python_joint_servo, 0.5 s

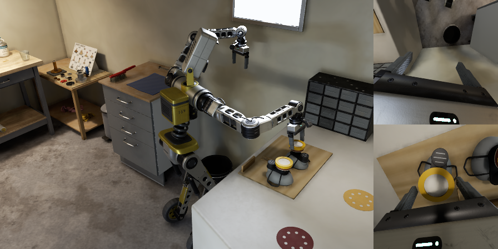R joints 52 91 -45 94 -99 95 78, 364 -559 128, 5 -17 -98, -97 -26 0, 97. L joints 143 7 -122 64 -34 98 -134, 444 47 372, 0 0 -100, 0 100 0, 110. Torso joints 402. Base. Camera -898 -1607 1160, 43 75 -50, 86 -51 -4
right.servo_j([0.906, 1.581, -0.788, 1.638, -1.735, 1.650, 1.353])
right.gripper.move(0.097)
left.servo_j([2.497, 0.121, -2.128, 1.123, -0.602, 1.702, -2.346])
left.gripper.move(0.110)
torso.move(0.402)
base.move(0.000, 0.000, 0.000)

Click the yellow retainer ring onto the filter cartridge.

right.servo_j([0.990, 1.621, -0.686, 1.721, -1.620, 1.849, 1.399])
right.gripper.move(0.110)
left.servo_j([2.499, 0.122, -2.127, 1.126, -0.601, 1.701, -2.345])
